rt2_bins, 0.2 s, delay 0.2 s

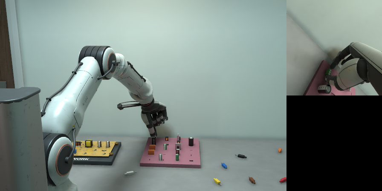R 873 -185 45, 3 -26 -96, 100 1 3, 7, tips 30 47 177, 30 95 178, 8 57 91, -14 53 83, -30 54 77. Base. Camera -658 -344 593, 96 14 -23, 13 -99 -3

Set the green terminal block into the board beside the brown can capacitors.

0 128 128 128 128 128 128 240 129 128 128 128 128 128 128 128 128 128 128 128 128 128 128 128 128 128
